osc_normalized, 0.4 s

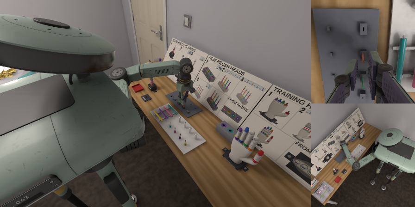R 663 141 74, 0 0 -100, -99 12 0, 16. Base. Camera 123 -383 723, 40 63 -67, 81 -58 -7

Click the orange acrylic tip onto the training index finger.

[-0.002, 0.000, -0.109, 0.000, 0.000, 0.000, 0.73, 0.000, 0.000, 0.000]
